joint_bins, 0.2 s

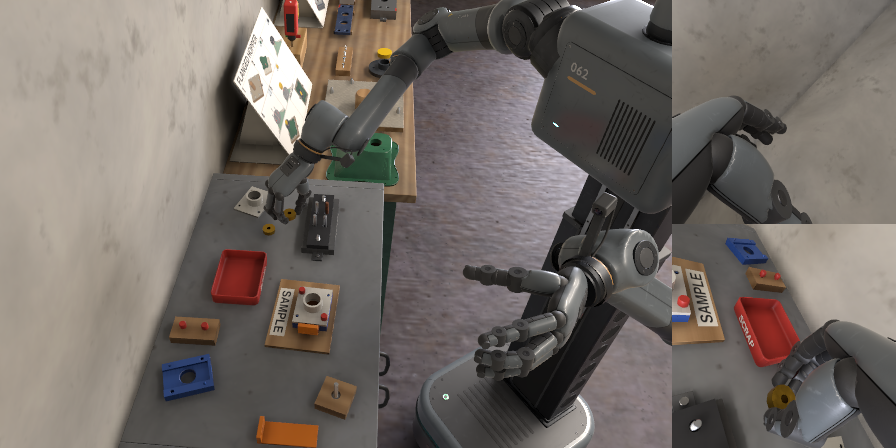R joints -7 66 -20 111 38 -43 32, 508 -391 996, 0 0 -100, 100 7 0, 21, tips 17 27 123, 25 64 124, 6 66 124, -14 42 56. L joints -2 23 -18 137 -30 -49 125, 552 190 1357, 83 -55 -7, -55 -82 -13, 96, tips 17 13 122, 29 -106 123, 6 -107 125, -18 -107 121. Torso joints 856. Base. Camera 902 435 1890, -37 -59 -71, -86 52 1

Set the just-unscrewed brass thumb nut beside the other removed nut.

150 123 124 99 138 127 122 17 128 128 128 128 128 128 128 128 128 128 128 128 127 128 128 129 128 128 128 255 128 128 128 128 128 128 128 128 128 128 128 128 128 128 128 128
